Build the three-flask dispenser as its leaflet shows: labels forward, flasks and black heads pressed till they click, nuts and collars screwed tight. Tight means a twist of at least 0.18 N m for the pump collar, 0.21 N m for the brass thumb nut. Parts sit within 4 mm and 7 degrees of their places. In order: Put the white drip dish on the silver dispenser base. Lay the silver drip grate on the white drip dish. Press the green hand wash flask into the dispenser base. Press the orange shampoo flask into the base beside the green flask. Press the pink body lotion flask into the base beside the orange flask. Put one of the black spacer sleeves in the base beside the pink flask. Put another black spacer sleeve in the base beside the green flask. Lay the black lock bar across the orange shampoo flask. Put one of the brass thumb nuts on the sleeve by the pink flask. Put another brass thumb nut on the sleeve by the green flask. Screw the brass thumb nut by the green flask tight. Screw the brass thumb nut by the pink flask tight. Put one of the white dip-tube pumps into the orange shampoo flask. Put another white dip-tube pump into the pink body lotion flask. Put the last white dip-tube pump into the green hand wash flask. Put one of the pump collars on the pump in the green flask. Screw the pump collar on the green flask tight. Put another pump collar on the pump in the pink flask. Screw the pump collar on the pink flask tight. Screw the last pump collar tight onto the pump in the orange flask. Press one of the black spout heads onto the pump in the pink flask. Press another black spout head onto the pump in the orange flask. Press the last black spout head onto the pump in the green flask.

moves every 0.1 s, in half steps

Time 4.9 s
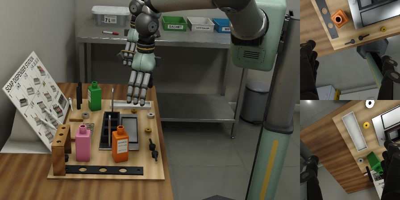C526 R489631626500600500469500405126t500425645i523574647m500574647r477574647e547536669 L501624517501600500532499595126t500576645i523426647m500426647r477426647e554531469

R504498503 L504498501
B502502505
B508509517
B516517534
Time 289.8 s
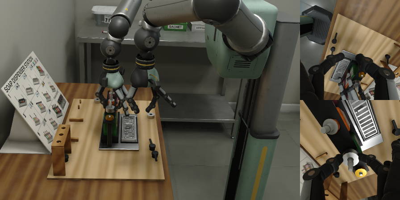C526 R469652542500600500592500460026t500478643i523585642m500522646r477579645e492549606 L501631499501600501407501462022t500520645i523398629m500481647r477397629e538533440

R499496496500564500500i500498501r500498501e498510500
R499498496500564502500
R499496496500564502500
R496496497498564500500i500497501
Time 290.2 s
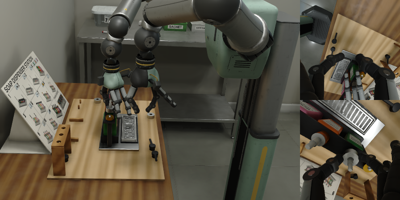C526 R470652542500600501563501423026t500478643i523583643m500522646r477578645e491552607 L501631499500600501407501462022t500520645i523398629m500481647r477397629e538533440

R496498497498554500500
R494498497498538502500
R494498497498524502500i500497501m500447461
R492498497498514502500
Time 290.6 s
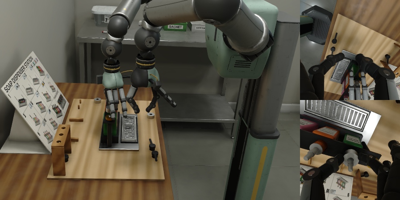C526 R470651542500600500544500410025t500479643i523580644m500522646r477577645e491554607 L502631499500600501407501462022t500520645i523398629m500481647r477397629e538533440

R492498497498510502500
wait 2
Rt500527488m500456474
Rt500510497m500483494
Rt500499500m500500501
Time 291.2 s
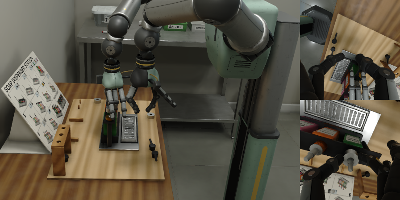C526 R470651542500600500542500409026t500479643i523579645m500522646r477577645e490555607 L501631499501600501407501462022t500520645i523398629m500481647r477397629e538533440

Rm500500499
Rm500500499
Rt500500499
R502498502t500499500m500501500
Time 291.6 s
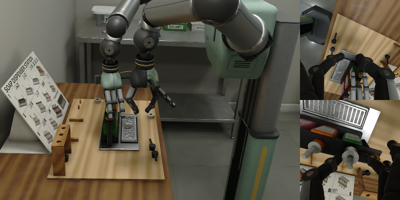C526 R469652541500600500541500409031t500476643i523579645m500525646r477577645e490555608 L501631499501600501407501462022t500520645i523398629m500481647r477397629e538533440

Rt500496500i500508496m500504500r500508496
Rt500494501i500516491m500505500r500514492
Rt500493501i500516490r500519488
Rt500497501i500514490m500501500r500515490
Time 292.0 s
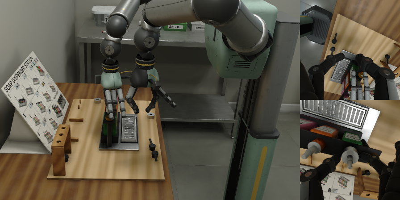C526 R469651541499600499541500409041t500471644i523592637m500529646r477590639e490555608 L501631499501600501407501462022t500520645i523398629m500481647r477397629e538533440

Ri500509493r500511492
Ri500506495r500507495
Ri500504497
hold
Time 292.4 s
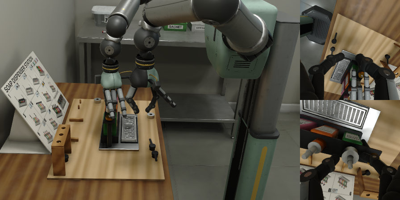C526 R469652541499600499540500409042t500470645i523602630m500529646r477601630e490555608 L501631499501600501407501462022t500520645i523398629m500481647r477397629e538533440

R502496502r500501499
R502488502
R502474502e505478495
R501452508500496500500e512448498
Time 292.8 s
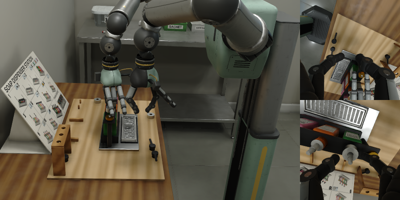C526 R469648541499600500541500409042t500470645i523602629m500529646r477601631e491552608 L501631499501600501407501462022t500520645i523398629m500481647r477397629e538533440

R497434518500492500500t500499500m500501500e513442508
R492432539500480500500e510448528
R485444564500464500500e507456549
R477466590500450500500e507464568
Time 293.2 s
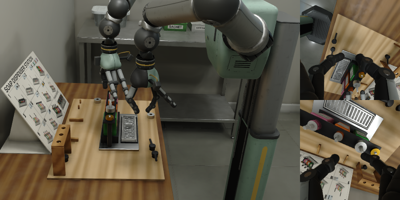C526 R466635551499600500559500419043t500469645i523602629m500530646r477601631e493540615 L501631499501600501407501462022t500520645i523398629m500481647r477397629e538533440

R470484611500438500500e508468582
R469498617500434500500
R469506619500432500500
R469522617500430500500
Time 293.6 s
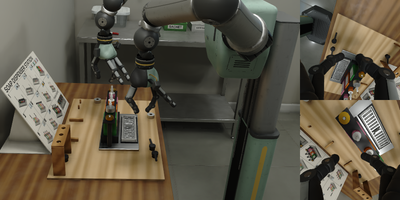C526 R458635576499600499590500457043t500469645i523602629m500530646r477601631e495535634 L501631499501600501407501462022t500520645i523398629m500481647r477397629e538533440

R467542619500430500500
R469568619502430500500e499542566
R469588617502432500500e492572570
R469600621500430500500e493594574
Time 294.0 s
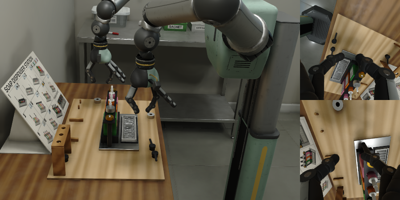C526 R451651602500600500600500508043t500469645i523602629m500530646r477601631e496543650 L501631499500600501407501462022t500520645i523398629m500481647r477397629e539533440

R467602619500430502500e500594569
R473590607500438502500e505578551
R479576590502448502500e505568535
R485552561502462502500e503546519
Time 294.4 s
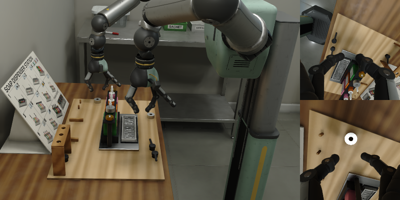C526 R445671624500600500587500548043t500469645i523602629m500530646r477601631e497560662 L501631500501600501407501462022t500520645i523398629m500481647r477397629e538533440

R491532537500476502500
R496512516500490502500
hold
hold
R502498498500500500500
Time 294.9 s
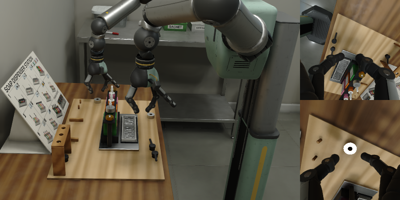C526 R444673627499600500584501555043t500469645i523602629m500530646r477601631e497563664 L501631499501600501407501462022t500520645i523398629m500481647r477397629e539533440

hold
R502506500
R502516500
R502528498
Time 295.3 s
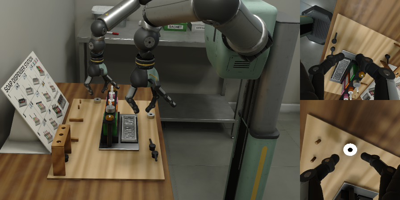C526 R444676627499600499584501555043t500469645i523602629m500530646r477601631e497565663 L501631499501600501407501462022t500520645i523398629m500481647r477397629e539533440

R502536498
R504538501
R502532500t500501500m500499500
R504522501t500504500m500496500
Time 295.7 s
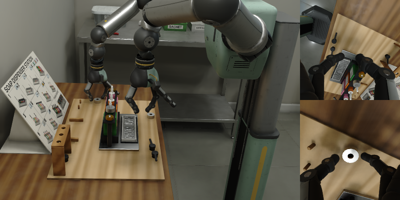C526 R444684626500600499584501555042t500469645i523602629m500529646r477601631e496569662 L501631499501600501407501462022t500520645i523398629m500481647r477397629e539533440

R504514501
R502506500t500504500m500496500
Rt500504500m500496500
Rt500504500m500496500
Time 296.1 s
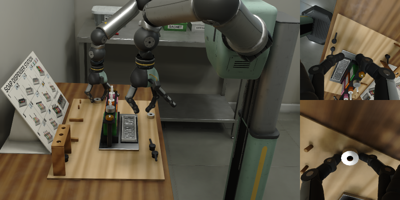C526 R444685626499600500584501555033t500474645i523602629m500524646r477601631e496571661 L501631499501600501407501462022t500520645i523398629m500481647r477397629e539533440

Rt500502500r500501499
Rt500507498i500496503m500489497r500499500
Rt500513496i500494505m500480493r500496503
Rt500515495i500494505m500477491r500494505
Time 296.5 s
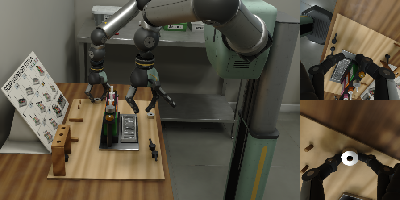C526 R444685626499600499584501555029t500476644i523598633m500522646r477595635e496571661 L501631499501600501407501462022t500520645i523398629m500481647r477397629e539533440

Rt500516495i500494505m500477491r500495504
Ri500494505r500496503
R502498498i500493505
Ri500493504r500497502
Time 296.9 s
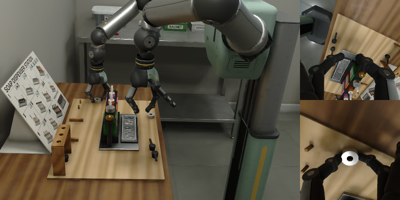C526 R444685626499600499584501555028t500476644i523591639m500522646r477591639e496571661 L501631499501600501407501462022t500520645i523398629m500481647r477397629e539533440

hold
Ri500494503
Ri500493504r500499501
R502494500
R502482500i500494503
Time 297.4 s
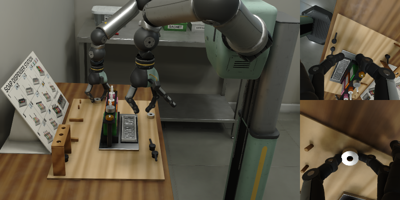C526 R444685626499600499584501555028t500476644i523582643m500522646r477589640e496571661 L501631499501600501407501462022t500520645i523398629m500481647r477397629e539533440

R505462497500494500500
R510440487500484500500
R517420468500466500500
R525404449500444500500
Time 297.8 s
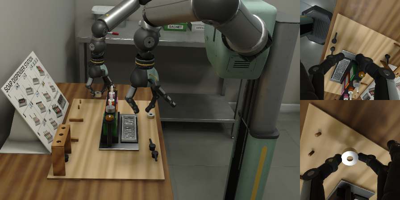C526 R445673623499600499576501566028t500476644i523578645m500522646r477587641e497563663 L501631499501600501407501462022t500520645i523398629m500481647r477397629e539533440

R534396432500426500500
R538396421502414500500e499420464
R541396413502406500500e501416454
R541398413500404498500
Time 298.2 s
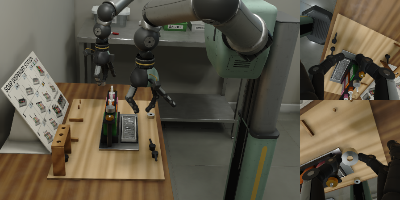C526 R453651606498600500522500597028t500476644i523578645m500522646r477587641e498545657 L501631499501600501407501462022t500520645i523398629m500481647r477397629e538533440

R540414415500406498500
R540430415500406500500
R540454419500408498500
R537478423500414498500
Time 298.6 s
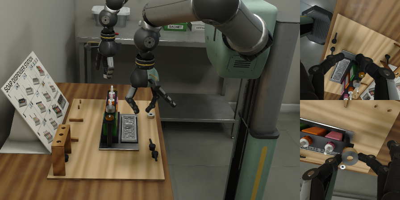C526 R461636588499600500454499589028t500476644i523578645m500522646r477587641e499533645 L501631499501600501407501462022t500520645i523398629m500481647r477397629e538533440

R534494434498426500500
R525502451498444500500
R516510472500466500500
R510518489500486500500e495504481
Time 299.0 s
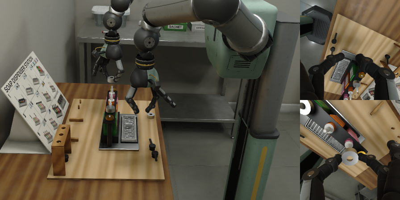C526 R467636576499600500421499561028t500476644i523578645m500522646r477587641e498531636 L501631499501600501407501462022t500520645i523398629m500481647r477397629e538533440

R504518501498496500500
hold
hold
hold
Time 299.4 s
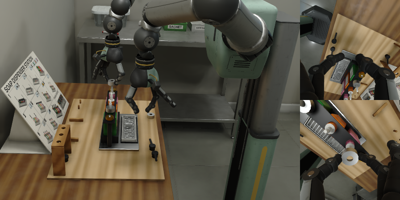C526 R467639576499600500420500560028t500476644i523578645m500522646r477587641e497531636 L501631499501600501407501462022t500520645i523398629m500481647r477397629e538533440

hold
R502502502
R502508502
R502516502502500502500
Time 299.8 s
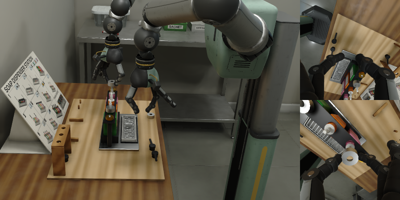C526 R467640576499600500420500560028t500476644i523578645m500522646r477587641e497532636 L501631499501600501407501462022t500520645i523398629m500481647r477397629e538533440

R504522501
R504526501
R502526502
R502524502
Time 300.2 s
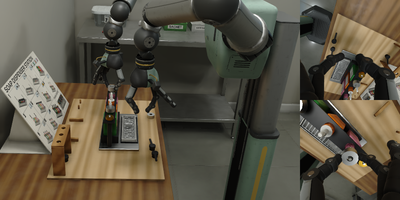C526 R467646575499600500420499560028t500476644i523578645m500522646r477587641e495535634 L501631499501600501407501462022t500520645i523398629m500481647r477397629e538533440

R504522503
R504516503
R502510502
R502506502
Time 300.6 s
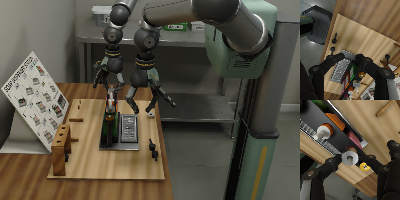C526 R467649575499600500420499560028t500476644i523578645m500522646r477587641e494537634 L501631499501600501407501462022t500520645i523398629m500481647r477397629e538533440

hold
hold
hold
R502500502
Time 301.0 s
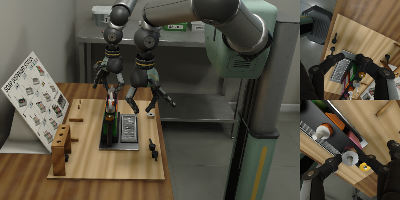C526 R467649576498600500420499560028t500476644i523578645m500522646r477587641e494538634 L501631499501600501407501462022t500520645i523398629m500481647r477397629e538533440

R502502502500508500500
R504502503500546500500
R502500500500586500500
R502500500500606500500
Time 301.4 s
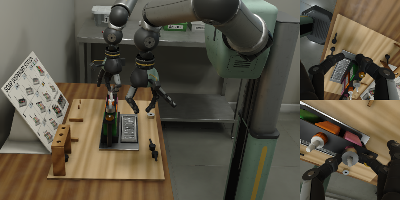C526 R467650576499600501453499588028t500476644i523578645m500522646r477587641e493541635 L501631499501600501407501462022t500520645i523398629m500481647r477397629e538533440

R502500500500610500500
R502500500500610500500e493524507
R502500500500610500500
R502500500500610500500
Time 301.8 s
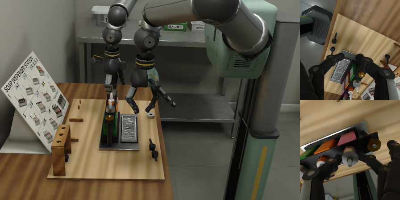C526 R467650576500600501533499594028t500476644i523578645m500522646r477587641e492546637 L501631499501600501407501462022t500520645i523398629m500481647r477397629e538533440

R500500500500610500500
R500500500500610502500
R502500500500610502500e498510500
R502500500500612500500e500498498
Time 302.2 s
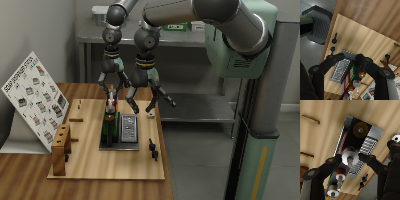C526 R467650576500600501592499540028t500477644i523578645m500522646r477587641e491551639 L501631499501600501407501462022t500520645i523398629m500481647r477397629e538533440

R500500500500610500500
R500500500500610500500e499504504
R500500500500610502500e500502502
R502500500500612502500e500500500
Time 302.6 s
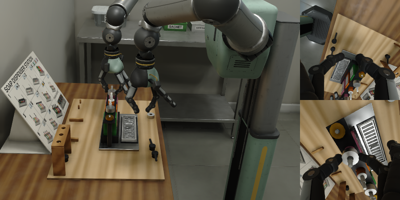C526 R467650576500600500591500460028t500477644i523578645m500522646r477587641e491551640 L501631499501600501407501462022t500520645i523398629m500481647r477397629e538533440

R500500500500604500500t500511496m500482494e500500500
R500498500500566500500t500504499m500494499
R500496500500516500500t500499500m500501500r500501500
R500498500498456502500
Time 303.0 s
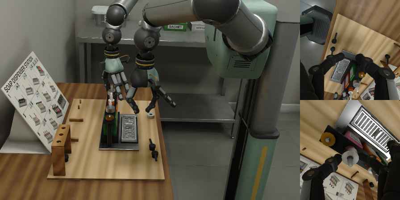C526 R467650576501600499573499432031t500475644i523578645m500524646r477587641e491551640 L501631499501600501407501462022t500520645i523398629m500481647r477397629e538533440

R502498500498408502500e504476488
R504496503500388502500t500499500m500500499
R504496503500382502500t500497500m500502500r500499501
R502496502500382502500t500496500m500503500r500500501
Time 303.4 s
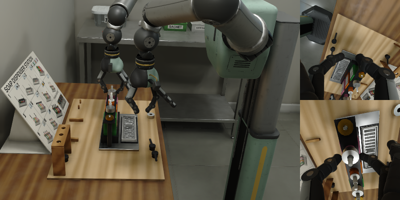C526 R467650576500600500600500509035t500473645i523578645m500526646r477588641e492546638 L501631499501600501407501462022t500520645i523398629m500481647r477397629e538533440

R502496502500384500500t500497500m500502500e507472483
R502498502500386500500i500503499r500501499
R504498503500384500500t500499500i500513493r500506496
R504498503498382500500t500499500i500518489r500513491e509470481
